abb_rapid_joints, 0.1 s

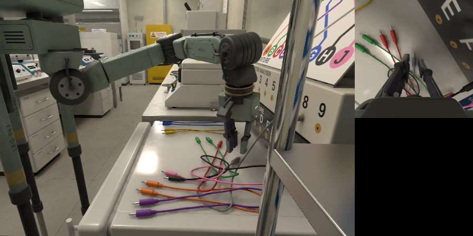R joints -39 106 88 102 -98 -95 -120, 733 -80 51, 10 16 -98, 84 -54 -1, 21. Torso joints 617. Base. Camera 638 -609 309, -12 94 -33, 99 13 0
MoveAbsJ [-38.6,106.4,87.5,101.6,-97.6,-94.6,-119.9], vmax, fine, tool0;
g_MoveTo 20.6;
Set_torso [617.4];
Set_base [0.0,0.0,0.0];

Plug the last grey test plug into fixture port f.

MoveAbsJ [-39.7,103.5,87.3,101.1,-97.8,-93.0,-117.1], vmax, fine, tool0;
